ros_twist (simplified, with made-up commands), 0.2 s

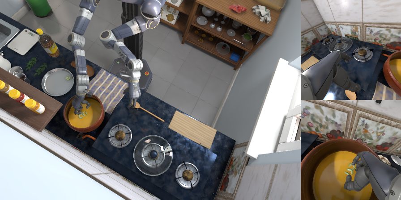R 730 3 105, 15 34 -93, 92 -40 0, 22, tips 17 21 107, 17 72 107, 6 44 67, -10 41 60, -21 40 54. L 588 267 251, 29 -29 -91, -71 -70 0, 86, tips 15 4 124, 24 -97 125, 6 -97 126, -10 -40 66, -21 -39 59. Base. Camera 958 484 1386, -35 -7 -93, -37 93 7

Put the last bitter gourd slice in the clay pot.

right_twist: {linear: {x: -0.044, y: -0.057, z: 0.240}, angular: {x: 0.00, y: 0.04, z: -0.09}}
right_gripper: {position: 0.029}
right_thumb: {thumb_x: -0.005, thumb_y: -0.016, thumb_z: 0.000}
right_index: {index_x: 0.000, index_y: 0.021, index_z: -0.001}
right_middle: {middle_x: 0.000, middle_y: -0.005, middle_z: 0.028}
right_ring: {ring_x: 0.001, ring_y: -0.010, ring_z: 0.015}
right_little: {little_x: -0.002, little_y: 0.000, little_z: 0.009}
left_twist: {linear: {x: 0.000, y: 0.000, z: 0.000}, angular: {x: 0.00, y: 0.00, z: 0.00}}
left_gripper: {position: 0.086}
left_thumb: {thumb_x: 0.000, thumb_y: 0.000, thumb_z: 0.000}
left_index: {index_x: 0.000, index_y: 0.000, index_z: 0.000}
left_middle: {middle_x: 0.000, middle_y: 0.000, middle_z: 0.000}
left_ring: {ring_x: 0.000, ring_y: 0.000, ring_z: 0.000}
left_little: {little_x: 0.000, little_y: 0.000, little_z: 0.000}
cmd_vel: {linear: {x: 0.000, y: 0.000}, angular: {z: 0.00}}
